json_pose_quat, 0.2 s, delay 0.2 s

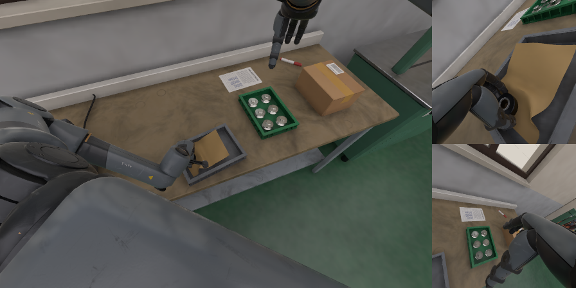R 583 64 1265, 0 0 -100, 100 0 0, 96, tips 17 -13 122, 29 106 123, 6 107 125, -18 107 121. L 386 270 845, 1 0 -100, -89 -45 -1, 47, tips 17 -12 124, 26 -78 125, 6 -75 125, -15 -74 121. Camera 112 28 1544, 47 21 -86, 41 -91 0
{"right": {"position": [0.583, 0.064, 1.265], "rotation": [0.000, -0.707, -0.707, 0.000], "gripper": 0.096, "thumb": [0.017, -0.013, 0.122], "index": [0.029, 0.106, 0.123], "middle": [0.006, 0.107, 0.125], "ring": [-0.018, 0.107, 0.121]}, "left": {"position": [0.386, 0.270, 0.845], "rotation": [0.004, -0.850, 0.526, -0.006], "gripper": 0.047, "thumb": [0.017, -0.012, 0.124], "index": [0.026, -0.078, 0.125], "middle": [0.006, -0.075, 0.125], "ring": [-0.015, -0.074, 0.121]}}

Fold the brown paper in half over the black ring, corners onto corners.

{"right": {"index": [0.029, 0.106, 0.124]}, "left": {"gripper": 0.044, "thumb": [0.017, -0.011, 0.124], "index": [0.025, -0.068, 0.125], "middle": [0.006, -0.074, 0.124], "ring": [-0.015, -0.066, 0.121]}}
